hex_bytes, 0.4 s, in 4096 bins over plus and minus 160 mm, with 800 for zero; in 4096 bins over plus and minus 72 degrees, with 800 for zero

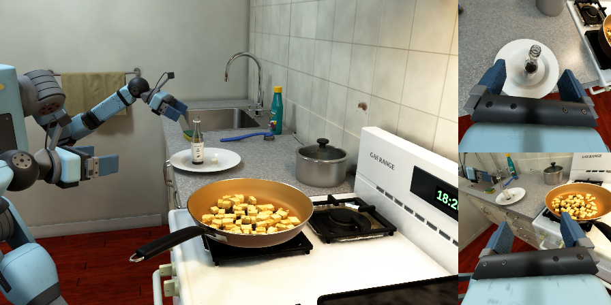R -281 290 802, 64 14 75, 76 0 -65, 85. L -180 324 1401, 86 50 -11, -13 0 -99, 94. Camera 527, 0 32 95, 100 0 0

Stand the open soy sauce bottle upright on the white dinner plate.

done
